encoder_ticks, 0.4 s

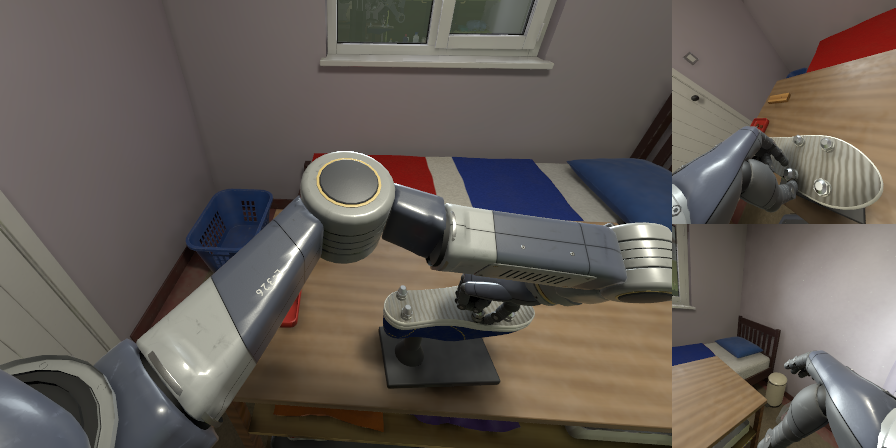R joints 96 53 -10 121 66 -103 29, 302 -501 374, 61 8 -79, 60 -70 39, 96, tips 15 -12 123, 21 106 124, 4 106 125, -13 107 122, -28 104 102. L joints -21 100 -105 54 81 -111 135, 494 -72 194, 0 0 -100, -42 -91 0, 12, tips 15 -28 124, 15 -66 125, 7 -43 74, -10 -40 66, -21 -39 60. Torso joints 544. Base. Head 22 39. Camera 112 30 636, 72 29 -63, 37 -93 0
3135,2654,1930,3429,2801,875,2377,96,15,-12,123,21,106,124,4,106,125,-13,107,122,-28,104,102,1810,3181,858,2666,2965,781,3579,12,15,-28,124,15,-66,125,7,-43,74,-10,-40,66,-21,-39,60,544,0,0,2048,2295,2493

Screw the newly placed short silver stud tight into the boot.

3135,2653,1930,3428,2801,875,2376,96,15,-12,123,21,106,124,4,106,125,-13,107,122,-28,104,102,1809,3180,858,2665,2965,780,3579,3,15,-31,124,16,-57,125,6,-43,74,-10,-40,66,-21,-39,59,544,0,0,2048,2294,2493
